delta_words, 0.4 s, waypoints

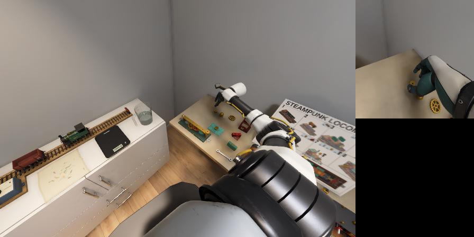R 274 572 665, -29 96 5, 22 1 97, 24, tips 15 19 124, 15 74 125, 6 43 74, -10 40 66, -21 39 60. Base. Head -34 48. Camera 676, 0 75 67, 100 0 0

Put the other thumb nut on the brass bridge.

R right 20 down 22 away 4 tipnear 3 cw 2 tipright 15 close 1t500500500i500500500m500500499r500500500l500500499 B500500500
